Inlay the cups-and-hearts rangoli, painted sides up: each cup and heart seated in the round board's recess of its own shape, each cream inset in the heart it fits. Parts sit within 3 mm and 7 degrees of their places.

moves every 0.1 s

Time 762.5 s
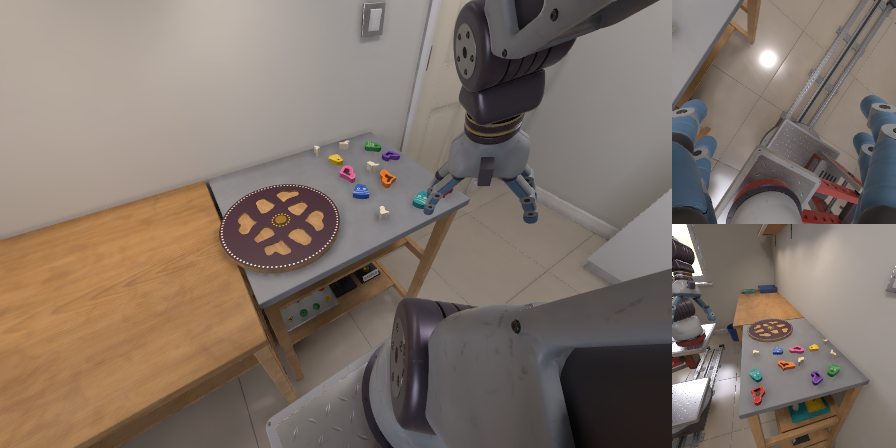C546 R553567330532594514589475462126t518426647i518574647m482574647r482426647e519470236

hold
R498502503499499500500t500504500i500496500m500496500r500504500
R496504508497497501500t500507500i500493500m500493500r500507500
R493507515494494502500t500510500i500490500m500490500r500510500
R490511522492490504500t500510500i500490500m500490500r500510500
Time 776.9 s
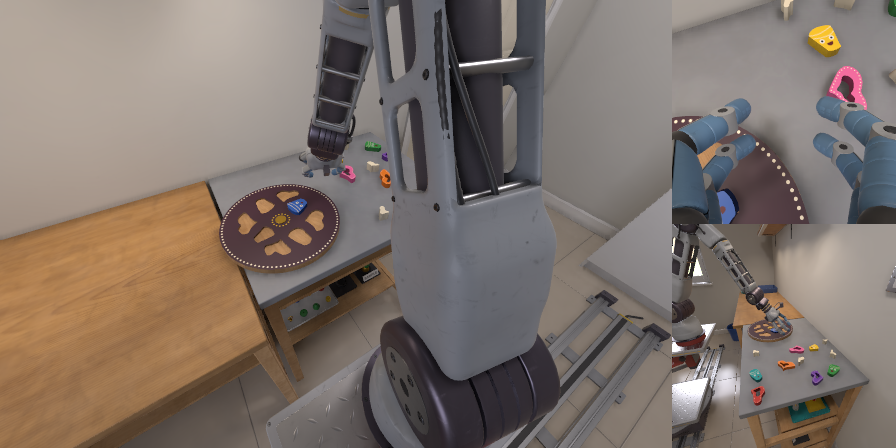C546 R484603415490574566599500515055t518465646i518536646m482535647r482465647e507480322

R535502542504511500500
R534503541504511500500
R529507535504509500500
R522511526503506500500
R513513516
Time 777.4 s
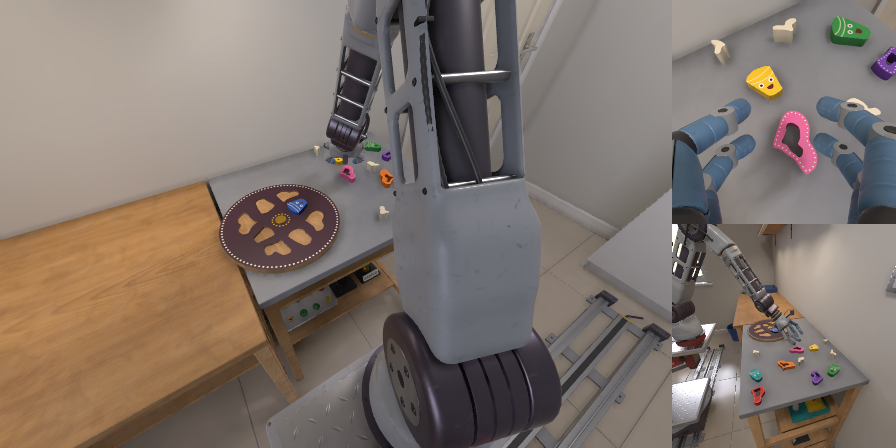C546 R500606435501570571600500498055t518465646i518536646m482535647r482465647e511488334

R506512508
R502507502
hold
hold
hold
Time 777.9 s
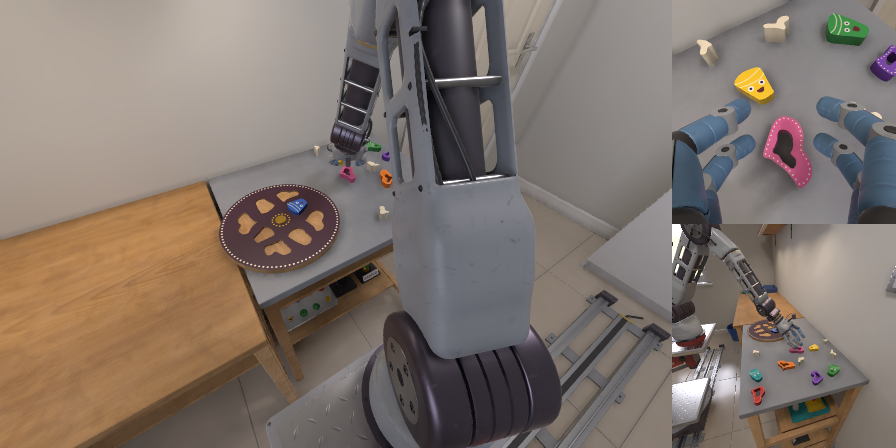C546 R502609437502570572600500498055t518465646i518536646m482535647r482465647e511490337

R499507500500501500500
R499514500
R499518499500501500500
R500516499
R500513500
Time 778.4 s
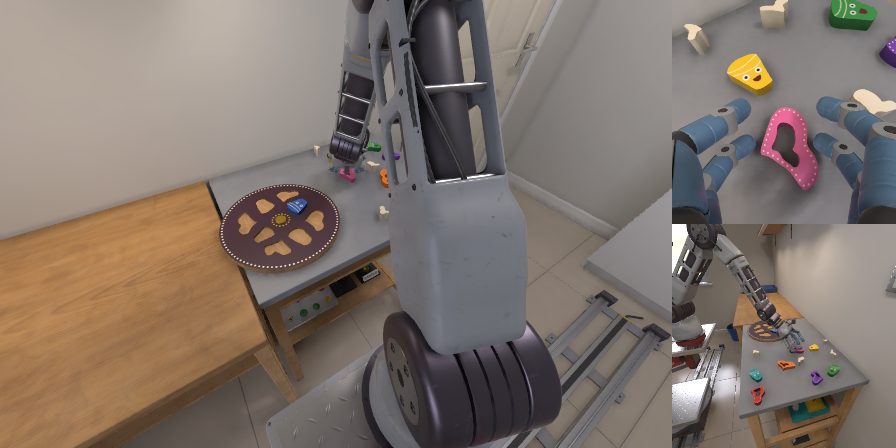C546 R502617437503570572600500496055t518465646i518536646m482535647r482465647e510494341

R500508500
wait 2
R500500500
hold
Rt500501500i500499500m500498500r500502500
Rt500505500i500495500m500495500r500505500
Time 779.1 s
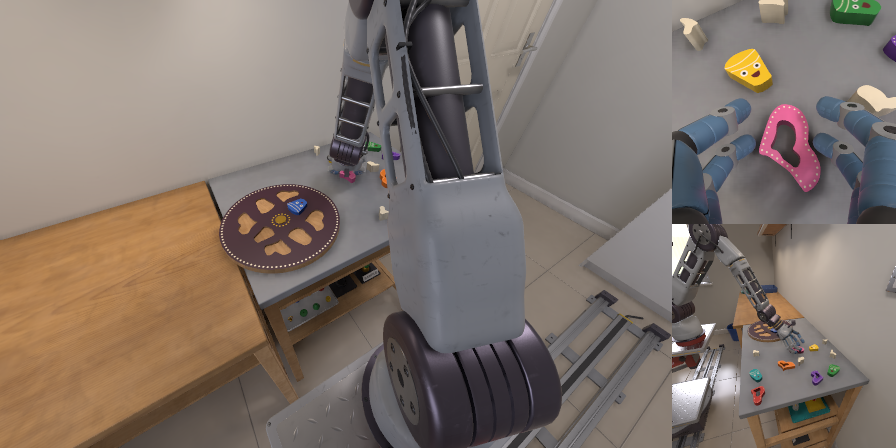C546 R502618437503570572600500496054t518465646i518535646m482535647r482465647e510495342

hold
Rt500505500m500495500r500505500
Rt500504500i500496500m500496500r500504500
Ri500495500m500494499r500506499
Rt500512497i500482496m500481495r500519495
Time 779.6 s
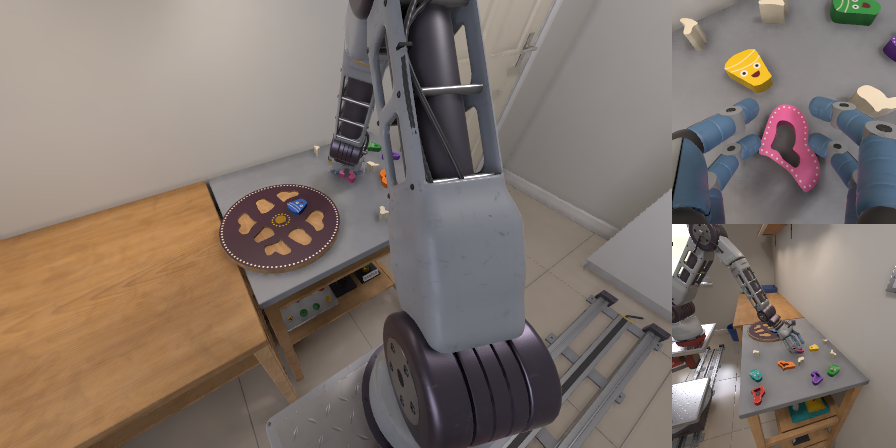C546 R502618437503570572600500496040t518472646i518528646m482529647r482471646e510495342

Rt500520493i500471489m500469488r500531488
Rt500498501i500502501m500499500r500501500
hold
R500498500
R500493500i500508502r500502500
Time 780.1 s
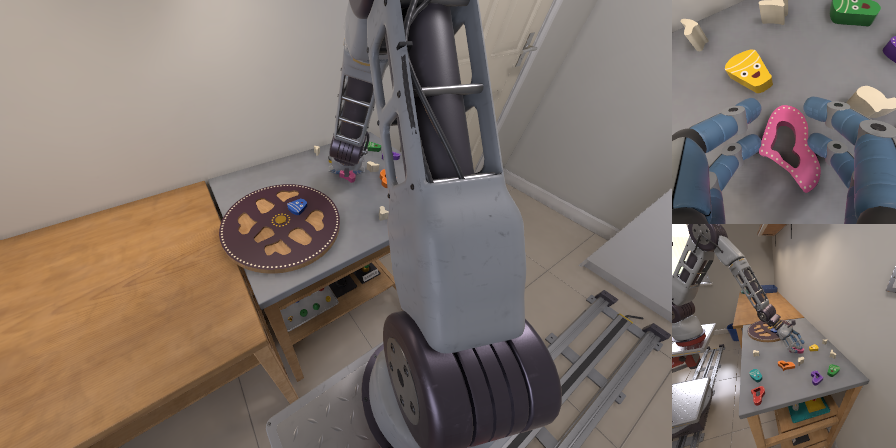C546 R502618437503570572600500496037t518473647i518526646m482529647r482470647e510495342

R500487499r500503500
R498481494m500497500
R495476487500501500500
R489478474500502500500m500496500r500504500
R484483462500502499500
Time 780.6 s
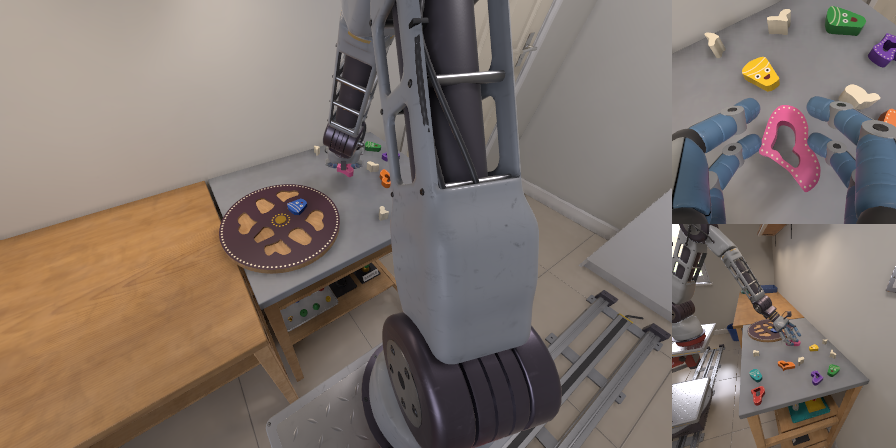C546 R498607429504569572600500495039t518472647i518527647m482529647r482471647e509488333

R482490456500502499500
R482496454500503500500m500495499r500505499
R481500454500503500500
R481500453499503500500
R481500454499503500500r500505499
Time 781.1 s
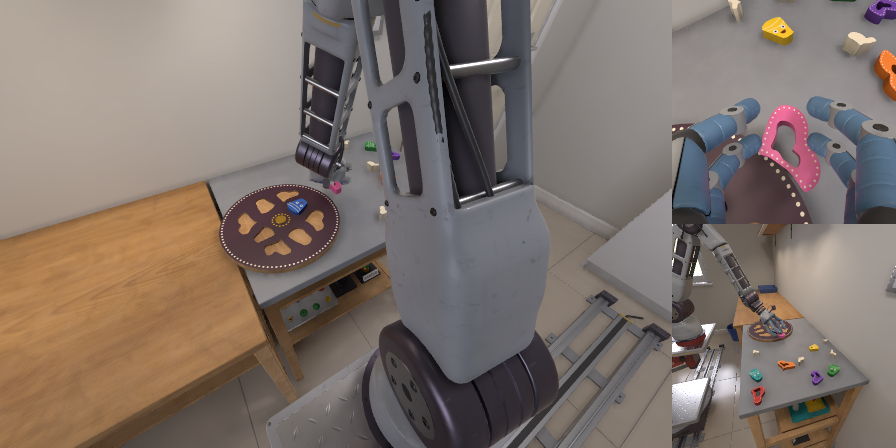C546 R488605404507570571599500490039t518472647i518527647m482529647r482471647e503480319

R481500454500503500500m500494499
R481502454500502500500m500494498r500506498
R482504455500502500500
R485509463m500494498
R488513473499501500500
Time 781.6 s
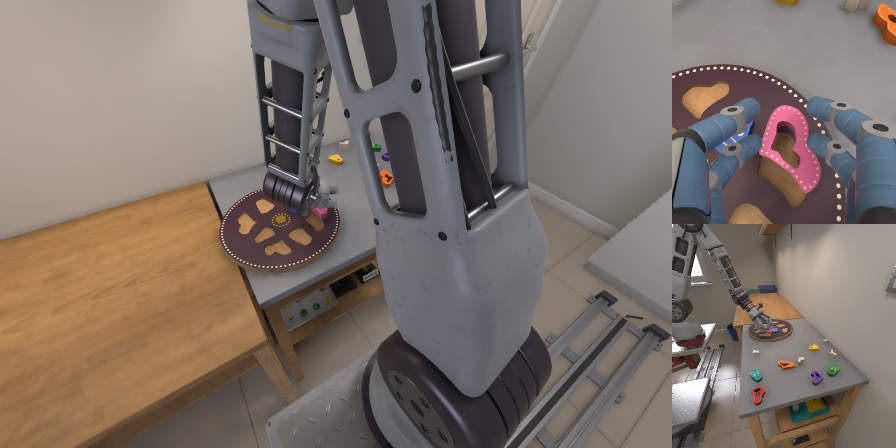C546 R479608381510569571599500486039t518472647i518527647m482529647r482471647e495477309

R493513484499501500500r500506499
R497511492m500493499r500507499
R499507497
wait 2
R500500501m500492498
Rr500508498
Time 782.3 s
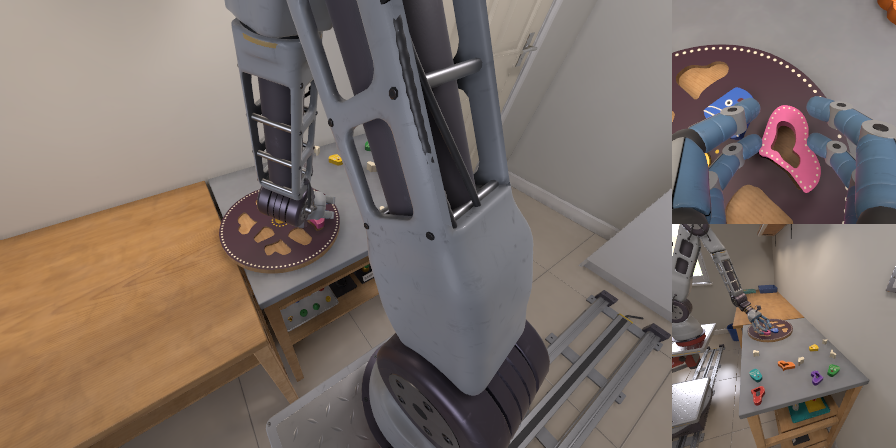C546 R477612378510570571599500485039t518472647i518527647m482529647r482471647e490479311

hold
Rm500492498
hold
R499502500
R498503500m500491498
R498503500501500500500r500509498
R499503500
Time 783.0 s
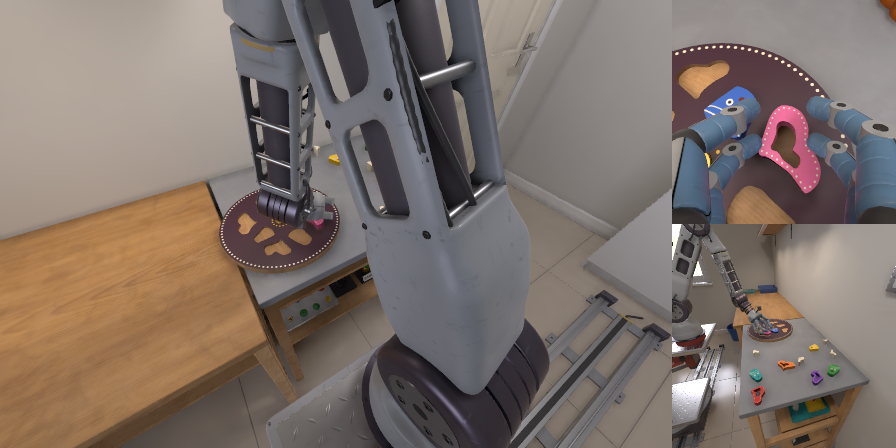C546 R477613378510569571599500485039t518472647i518527647m482528646r482471647e489480311

R499504500
R500504500
R500505500
R500504500m500490498
Rr500510498
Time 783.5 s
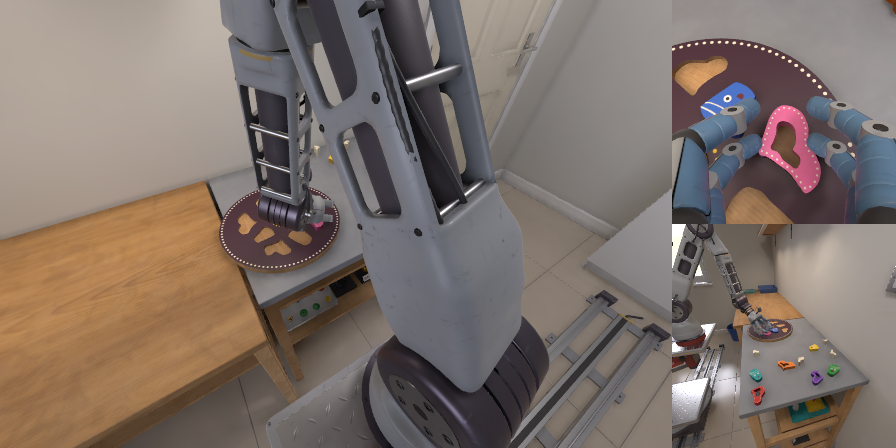C546 R477615378510569571599500485039t518472647i518527647m482528646r482471647e487482313

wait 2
Rt500498500i500502500m500492499r500508499
Rt500494500i500506500m500496499r500504499
Rt500494500i500506500m500498499r500502499
Rm500499499r500501499
Rm500499499r500500499
Rm500500499r500500499
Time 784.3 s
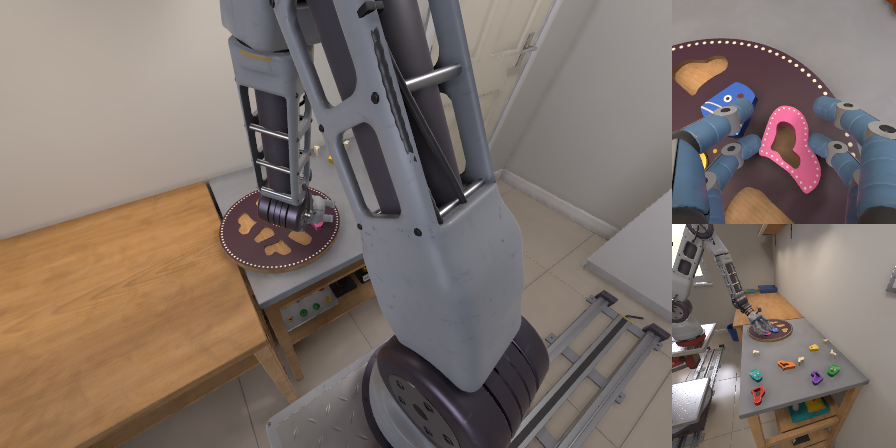C546 R477615378510569571599500485051t518466647i518533647m482530646r482470646e487482313

Ri500501500m500501500r500499499
Rm500502500r500499500
Rm500502500r500498500
Rm500503501r500497501
Rr500497501
hold
Rm500501500
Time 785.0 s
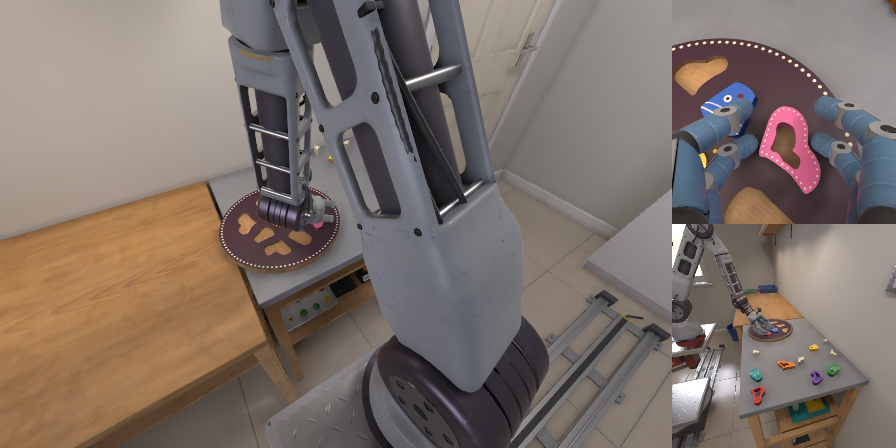C546 R477615378510569571599500485052t518466647i518534647m482533647r482467647e487482313

R500499500t500498500i500502500m500502500r500498500
R501494500501500501500t500495500i500505500m500506500r500495500
R502487501502500502500t500492500i500508500m500509500r500491500
R506480506503501503500t500490500i500510500m500511500r500489500
R512478514502503505500t500491500i500510500m500509500r500490500
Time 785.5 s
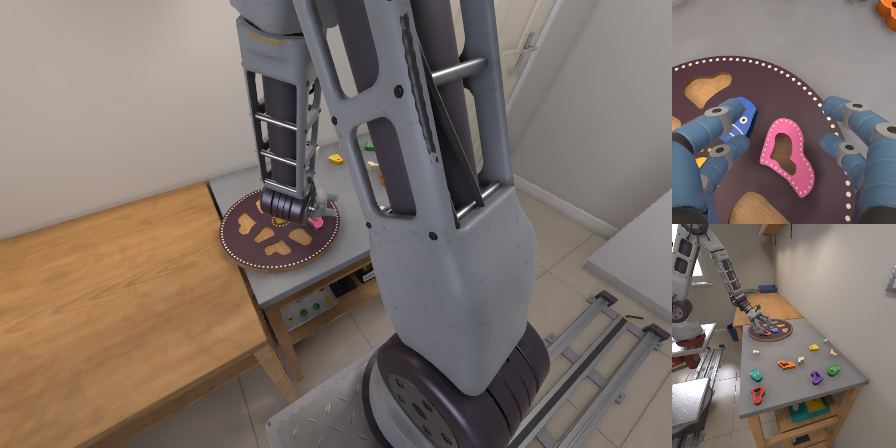C546 R479609380509567573599504484070t518457647i518543647m482543647r482457647e491479310

R521482525500504506500
R528488535498505507500
R531495540496504506500i500501500
R532498540495502505500
R532500540495501505500
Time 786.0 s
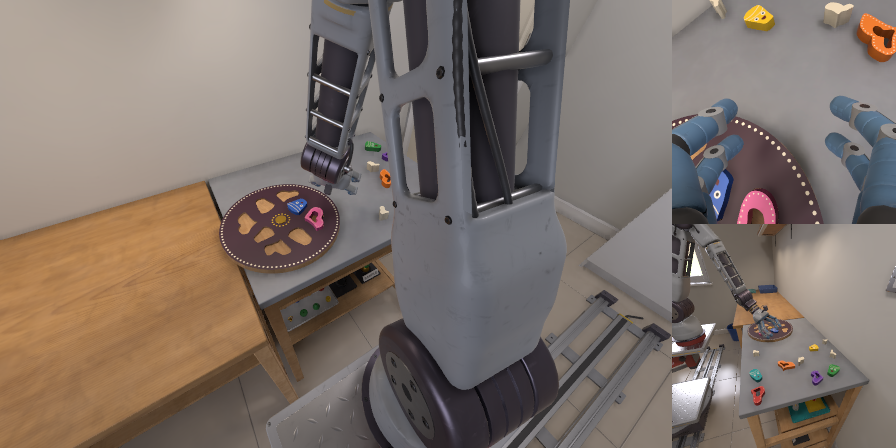C546 R494605399506572569596514478078t518453647i518547647m482547647r482453647e505476314

R532500541495500504500
R532501541495499503500
R532500541495497502500
R531500541495496502500
R531500542496496501500
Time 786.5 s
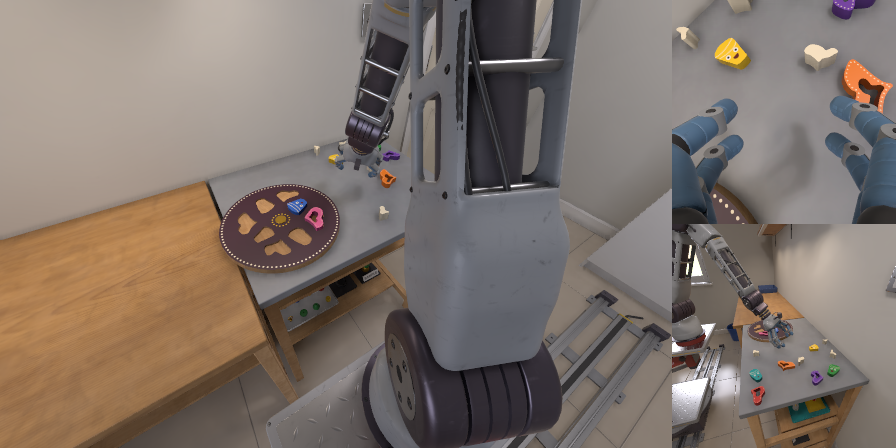C546 R511605421499579561597516480078t518453647i518547647m482547647r482453647e517481324

R531500542496496499500
R530500542496495498500
R530500542495494497500
R530500542495493496500
R530500542495493495500
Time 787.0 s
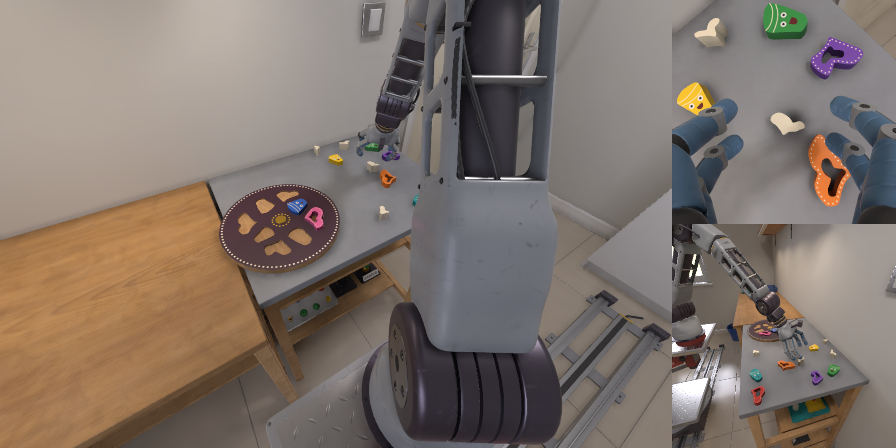C546 R528605443497584554599509490078t518453647i518547647m482547647r482453647e526490337

R530501542496494495500
R530502541497494494500
R529503540498495494500
R525505534499498496500
R519508525501500497500
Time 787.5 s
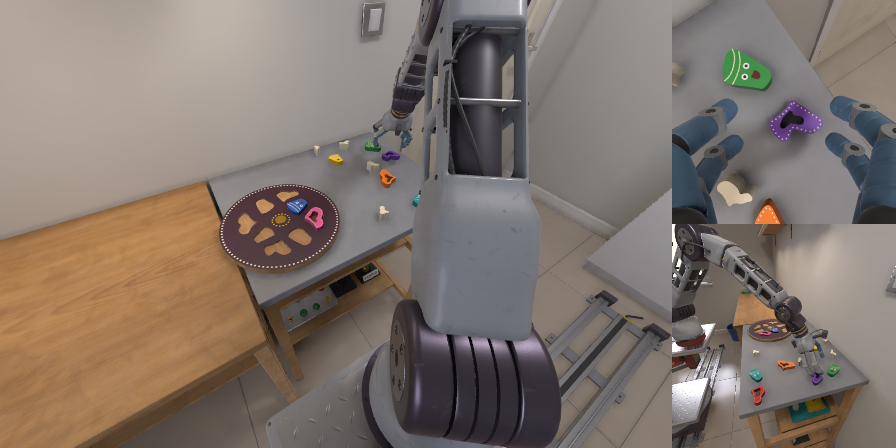C546 R543607463501587549600500497078t518453647i518547647m482547647r482453647e533504351

R512510515
R507509508501501500500
R503505503
R500502501
hold
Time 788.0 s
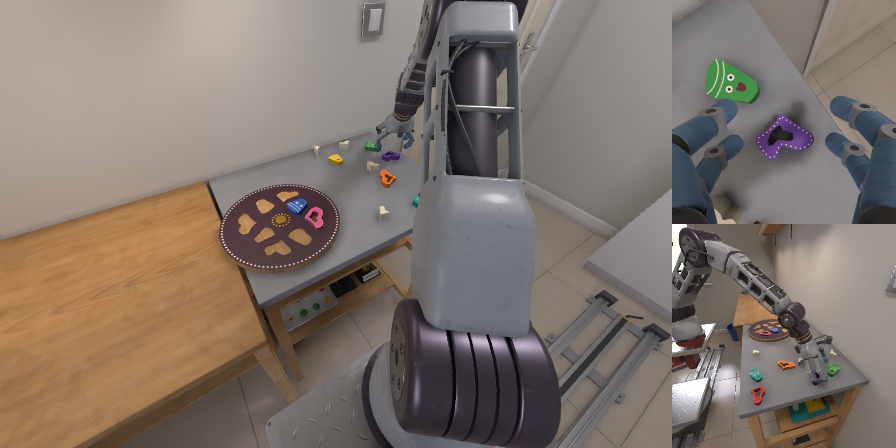C546 R546610466502587550600500496078t518453647i518547647m482547647r482453647e535509354

hold
R500506499
R500513499500499500500
R501517500
R501517500
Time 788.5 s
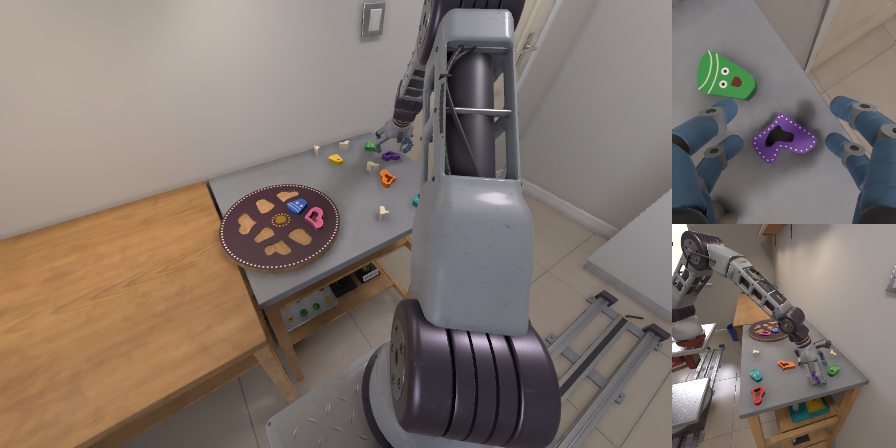C546 R546615466502587550600500497078t518453647i518547647m482547647r482453647e535510356

R500514499
R499508499
R500503500
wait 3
Rt500503500i500497500m500497500r500503500
Rt500505500i500495500m500496500r500505500
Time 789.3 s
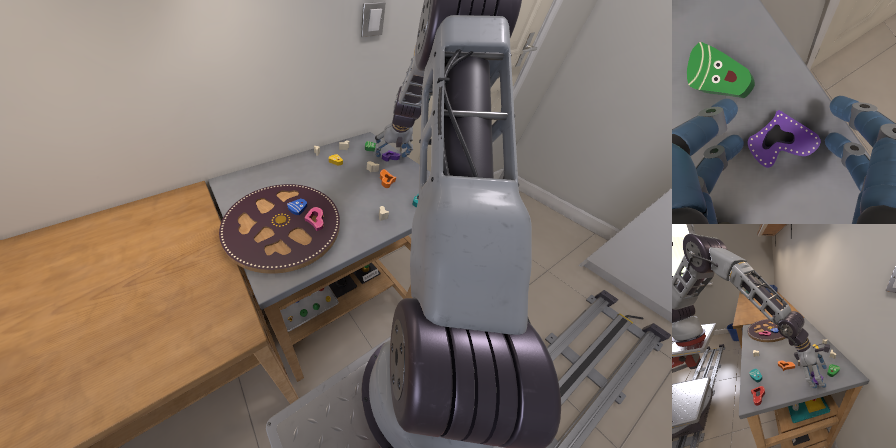C546 R546619466502587550600500497078t518453647i518547647m482547647r482453647e535512357

Rm500496500
Rt500504500i500495500m500495500r500505500
Rt500503500i500495500m500495500r500505500
Rt500515498i500478497m500478497r500522497
Rt500502500i500498500m500500499r500500499
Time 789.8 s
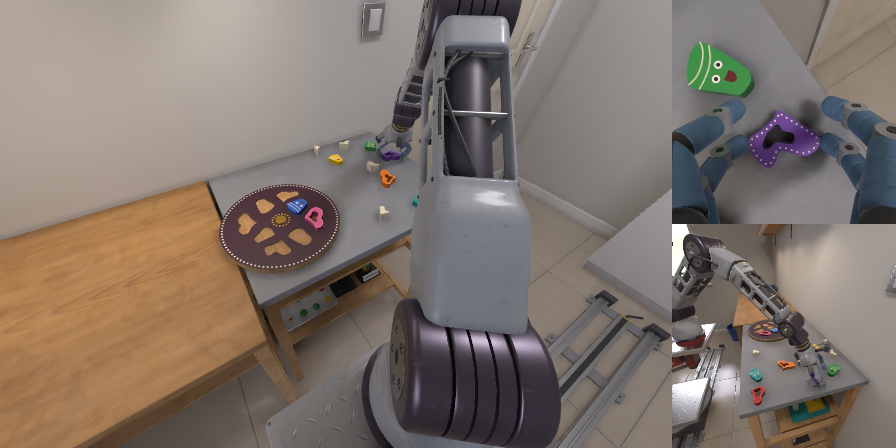C546 R546619466502587550600500497058t518462647i518536646m482540647r482460647e535512357

Rt500498500i500503500m500499500r500501500
hold
hold
R500496500m500497500r500503500
R499490499501500499500
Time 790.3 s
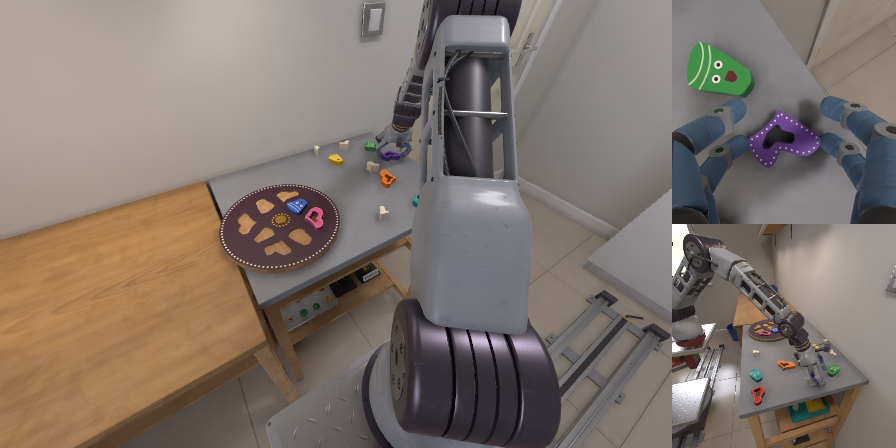C546 R546618466502587550600500497062t518461647i518539646m482541647r482459647e535512357

R496482496501500500500m500496499r500504500
R491477489501500501500
R484478478501501503500
R475484466501503506500m500496500r500505500
R470491459501505508500
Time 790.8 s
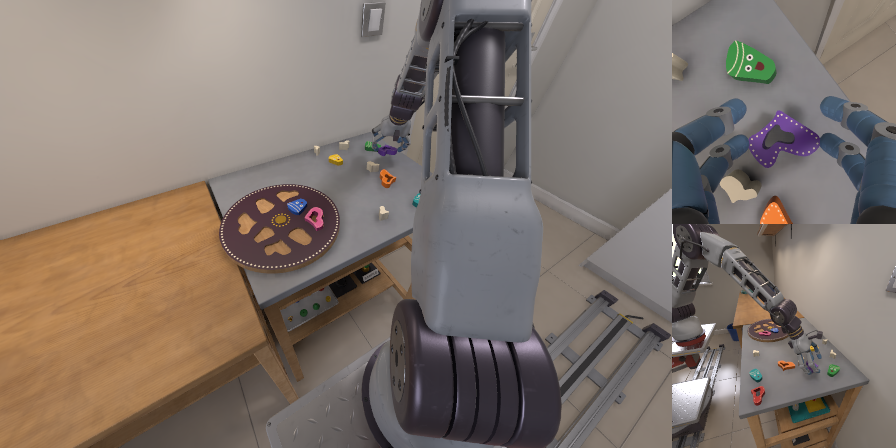C546 R539608457499585552600504495062t518461647i518539646m482541646r482459647e532500348

R468496455500506509500m500495500
R467499455500507508500
R467500455500508507500r500505499
R467501455500508506500m500494500
R467500455500507505500r500506499
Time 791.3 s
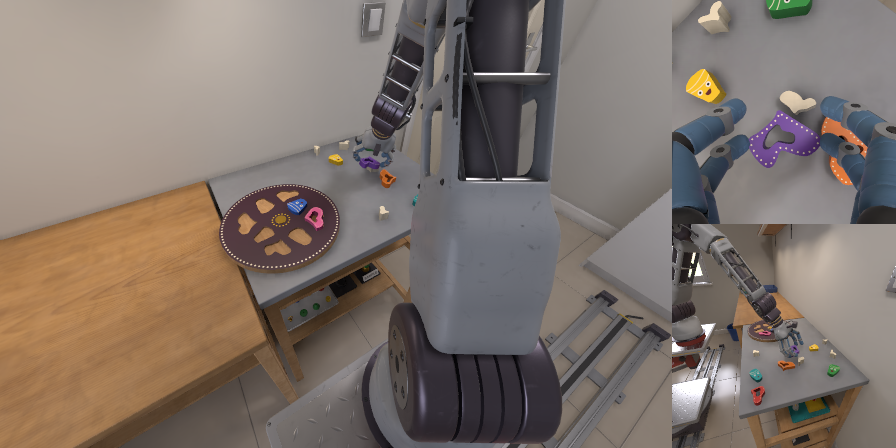C546 R521607433494584554597518482062t518461647i518539646m482541647r482459647e524487334

R467500455500507503500
R466500455500506502500
R466501455499505501500m500493500r500506500
R467501455499505500500
R467501456499505499500m500493499
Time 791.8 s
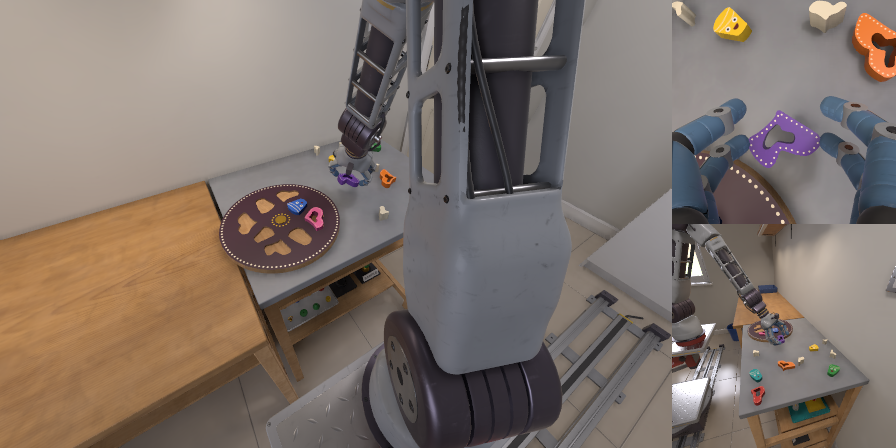C546 R502607409497584555593522472062t518461647i518539646m482541647r482459647e514479321

R466501456499503498500m500493499r500507500
R465501456499502497500
R465500456499502497500m500493499
R465500456499501496500r500508499
R465500457499500496500
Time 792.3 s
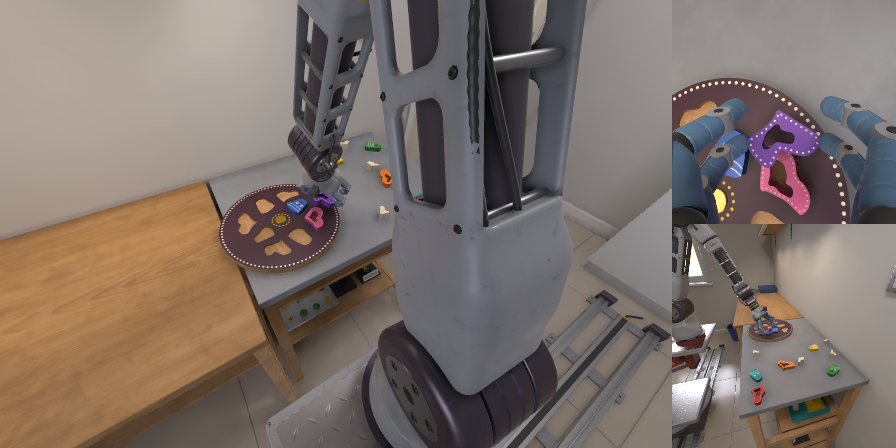C546 R483607386504584554593517467062t518461647i518539646m482540647r482459647e504474308

R465501457499499495500m500492499r500509499
R465501457498499495500
R465501457498498495500
R464502458498496496500
R468505462498494496500r500509499
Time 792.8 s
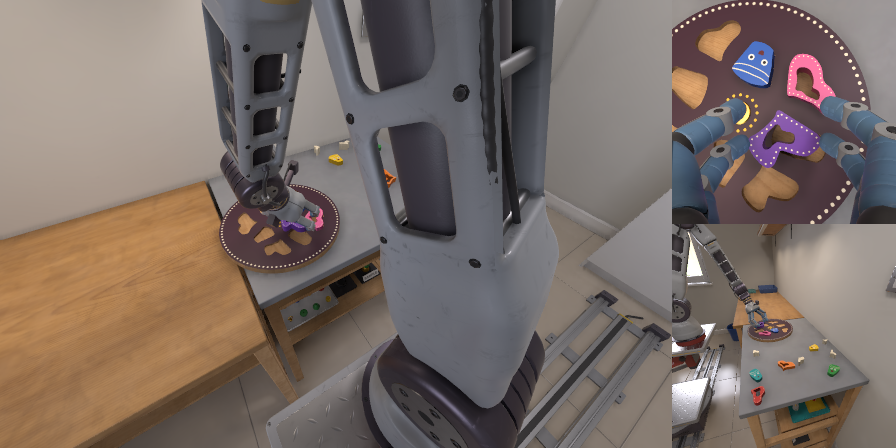C546 R464608362509584553595508470062t518461647i518539646m482540646r482459647e493473297

R474509469498493496500m500491499
R482512479497494497500
R489513489497496498500
R495510496498498498500
Rr500510499
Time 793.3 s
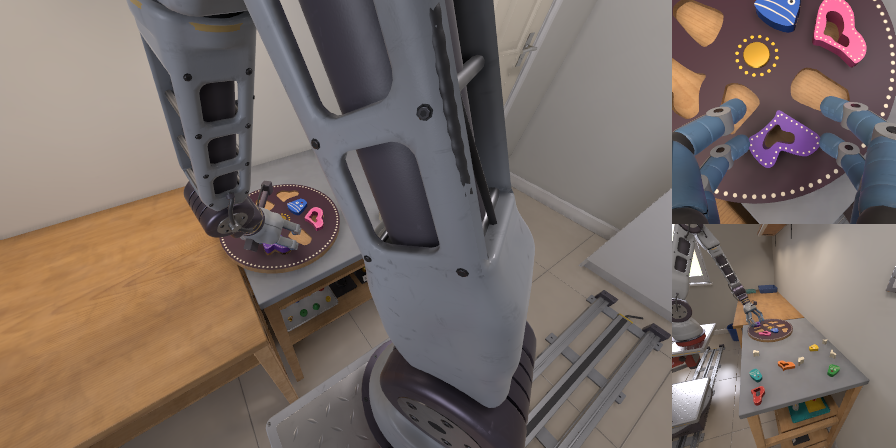C546 R455613352510586550598501479062t518461647i518539646m482540646r482460647e485476296

R500501500m500490499
hold
hold
R500501500501500500500
R500502500502500500500
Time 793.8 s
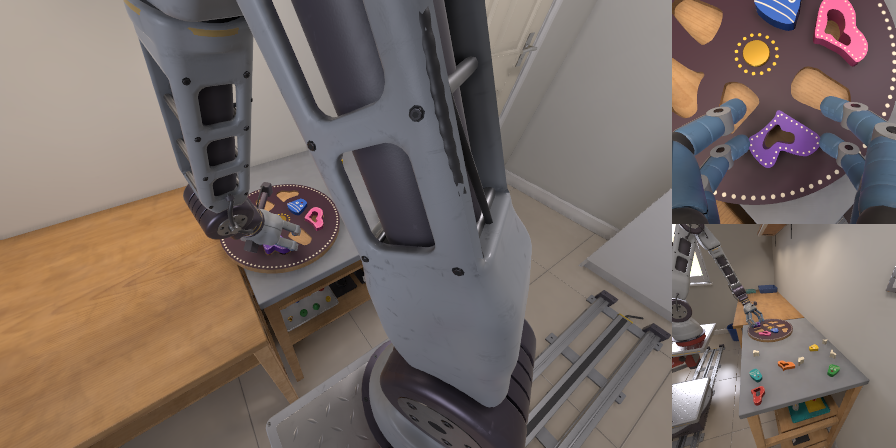C546 R455614352510585551598501479062t518461647i518539646m482540646r482460647e484476296

R500503500r500511499
R500503500m500489499
R500504500
R500505500
hold
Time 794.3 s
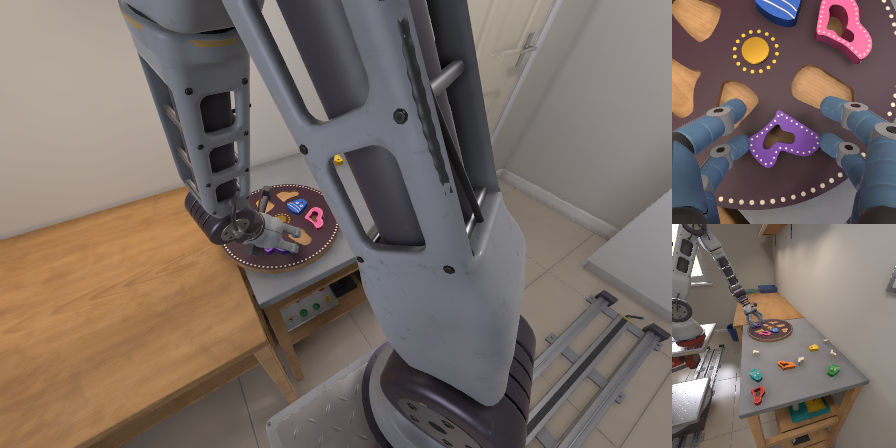C546 R455616352510585552598501479062t518461647i518539646m482540646r482460647e482477297

hold
hold
Rt500496500i500504500m500492500r500508499
Rt500493500i500507500m500496500r500504499
Rt500494500m500497500r500503499
Rm500498500r500502500
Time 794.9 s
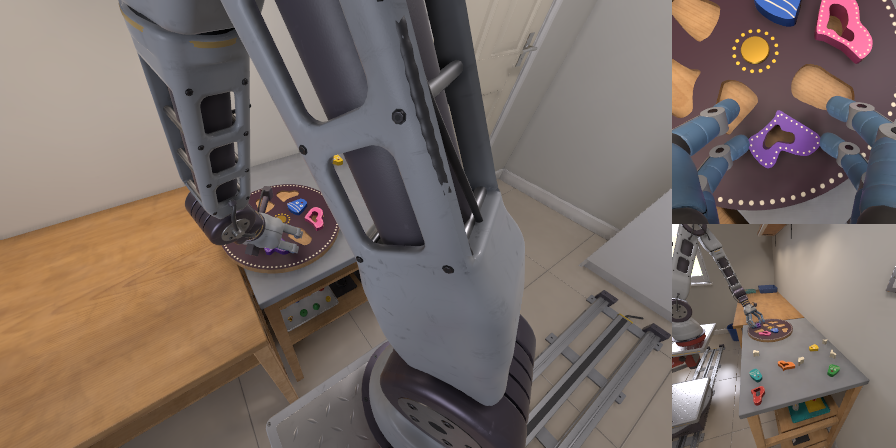C546 R455616352510585552598501479075t518454647i518545646m482541647r482459646e482478297

Rm500499500r500501500
Rr500500501
Rm500501500r500499500
Rr500499500
Rm500502500r500499500
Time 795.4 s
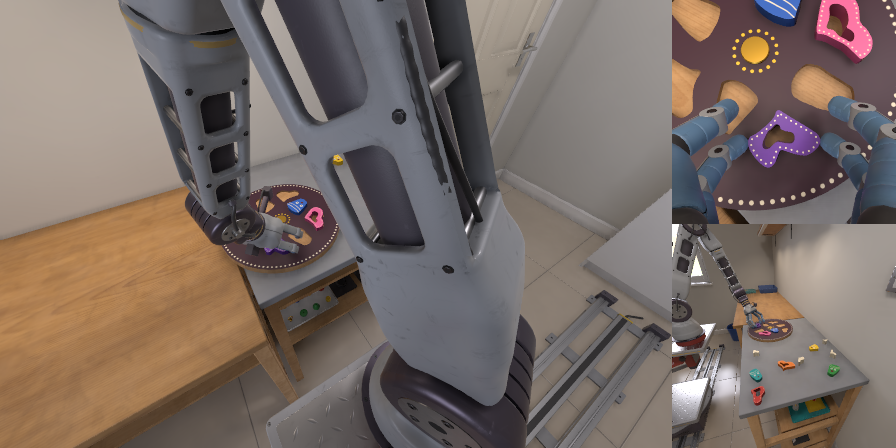C546 R455616352510585552598501479076t518454647i518546646m482542647r482457647e482478297

Rm500503500r500497500
Rm500504500
Rr500497500
hold
R500497500501501501500t500499500i500501500m500502500r500498500
R501491500501501502500m500501500
R505484502501500503500
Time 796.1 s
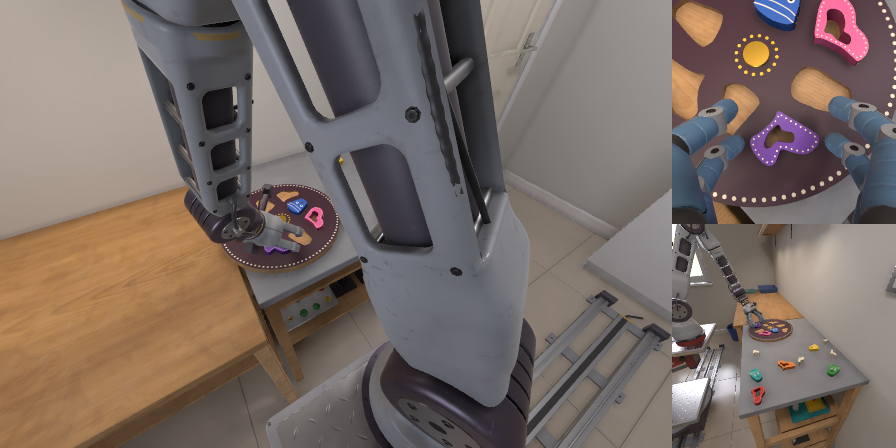C546 R455613352509585552597504478077t518453647i518546646m482546647r482453647e484477296

R512479505502500504500
R523480510500498503500
R536485518497495502500
R544492523495491500500
R546497524494489500500
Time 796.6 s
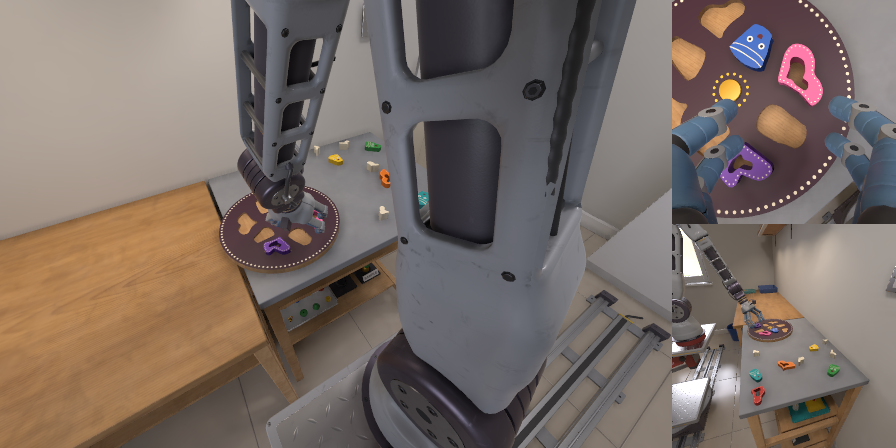C546 R472606361501587550599506488077t518453647i518546646m482546647r482453647e501470293

R546499523495488500500
R546500523496487500500
R545501523496487500500
R544500523497488501500
R545500522499487501500
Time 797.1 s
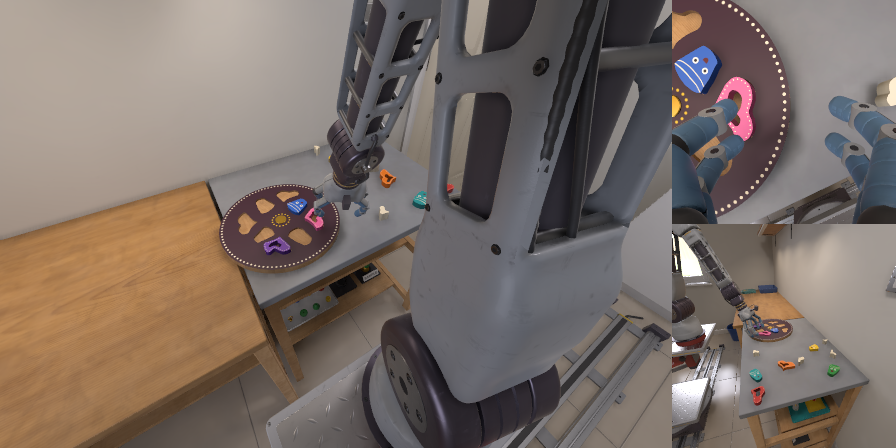C546 R497606373489590542599507511077t518453647i518546646m482546647r482453647e515469298

R546500523500486501500
R547500524501485501500
R547500523502483501500
R547500523503482501500
R548500523504481502500
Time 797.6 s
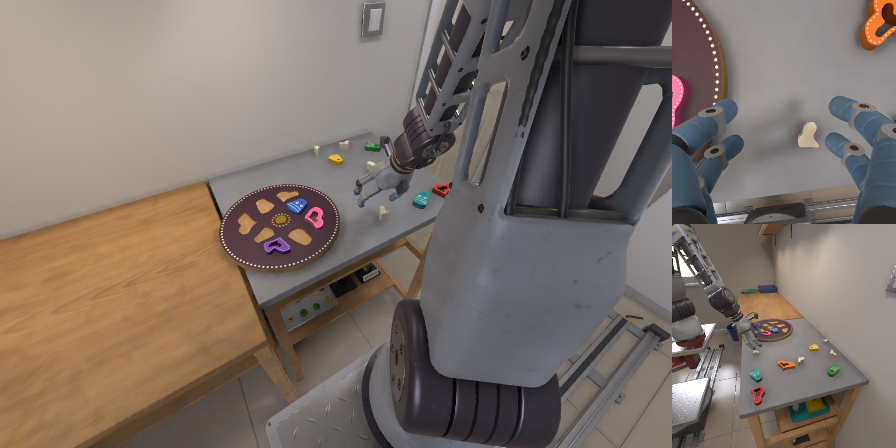C546 R522606385474588539591508541077t518453647i518546646m482546647r482453647e529472307

R548500523506480501500
R548500523507479501500
R548501523508478500500
R549502522508479500500
R544503520507484500500
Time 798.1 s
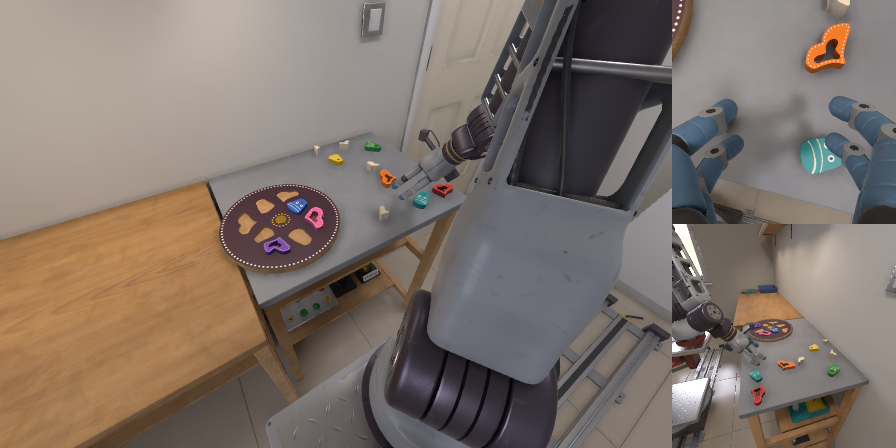C546 R548606396458583537568501574077t518453647i518546646m482546647r482453647e547480319

R536507517505492499500
R526509513
R516510508500501500500
R507508504
R502504501
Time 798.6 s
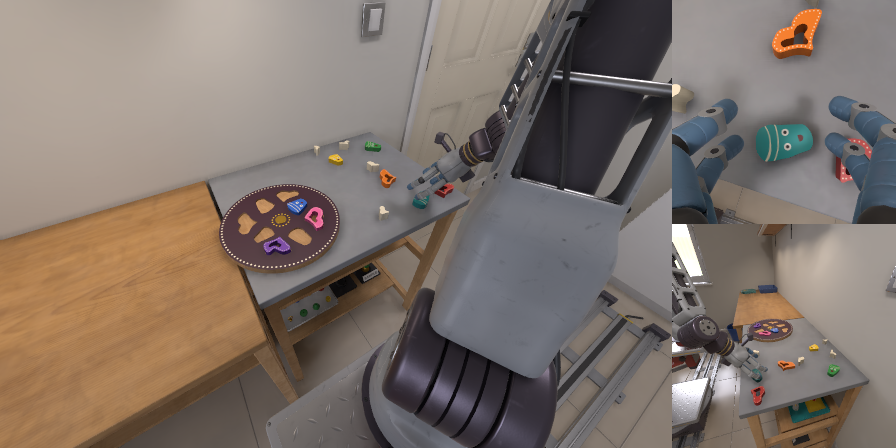C546 R558610401457582538565499576077t518453647i518546646m482546647r482453647e555486325

R500501500
hold
hold
R500507500
R500513500
R500517500
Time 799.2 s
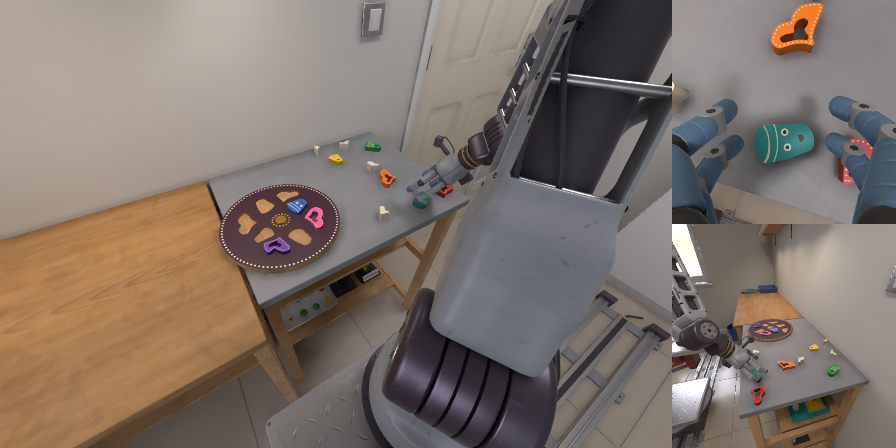C546 R558613401457582538565499576077t518453647i518546646m482546647r482453647e556488327

R500516499
R500513499
R500508500
hold
hold
